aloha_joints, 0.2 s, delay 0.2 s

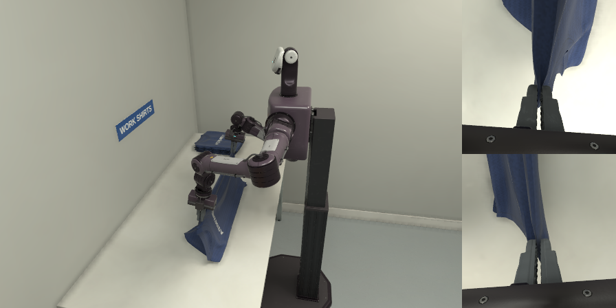R joints -13 -5 7 133 -6 -111 -93, 377 -244 1037, 16 0 -99, 99 0 16, 4. L joints 20 92 -34 122 -68 -10 29, 376 386 1037, 17 0 -99, -99 0 -17, 4. Torso joints 876. Base. Camera -30 1402 1909, 22 -86 -47, -97 -23 -4
[0.344, 1.613, -0.585, 2.131, -1.194, -0.177, 0.513, 0.04, -0.226, -0.090, 0.118, 2.329, -0.103, -1.931, -1.623, 0.04, 0.876, 0.000, 0.000, 0.000]

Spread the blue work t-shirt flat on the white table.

[0.406, 1.354, -0.572, 1.932, -1.371, -0.305, 0.422, 0.01, -0.142, -0.071, 0.117, 2.164, -0.104, -1.881, -1.609, 0.00, 0.876, 0.000, 0.000, 0.000]
